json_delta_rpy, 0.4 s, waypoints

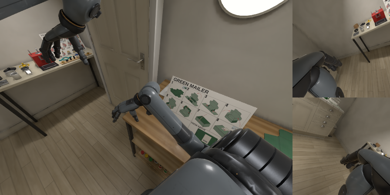R 469 -139 948, 5 13 -99, 51 85 14, 96, tips 17 -13 122, 29 106 123, 6 107 125, -18 107 121. L 627 -20 1249, 9 12 -99, -61 -78 -15, 96, tips 17 13 122, 29 -106 123, 6 -107 125, -18 -107 121. Base. Head -33 44. Camera 123 -45 1440, 60 -39 -70, -54 -84 0

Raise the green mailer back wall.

{"right": {"position": {"x": -2.3, "y": 0.1, "z": 1.7}, "rotation": {"roll": 0.0, "pitch": -0.2, "yaw": 0.0}, "thumb": {"thumb_x": 0.0, "thumb_y": 0.1, "thumb_z": 0.0}}, "left": {"position": {"x": -3.6, "y": 0.1, "z": 2.0}, "rotation": {"roll": 0.0, "pitch": -0.2, "yaw": 0.0}}, "base": {"forward": -70.4, "left": 0.8, "turn_left": -1.3}}
